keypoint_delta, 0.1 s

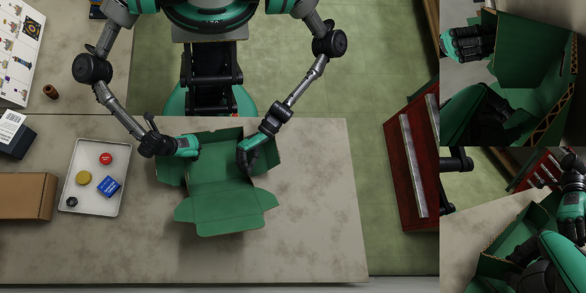R -77 1059 362, 1 100 -1, 93 -1 36, 0, tips 16 44 122, 25 53 126, 3 57 128, -11 44 120, -28 49 110. L 126 1048 291, 3 53 -85, 100 0 3, 0, tips 13 -42 124, 21 -54 126, 1 -54 126, -13 -47 122, -27 -49 109. Base. Camera 1111, 3 94 34, 100 -3 0

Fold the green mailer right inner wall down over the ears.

R498509501499500497499500497t505528485i494481491m501484492r500500500l500500500 L498504501500504502500504502t506470484i498519491m504513493r500500500l500500500 B500500500
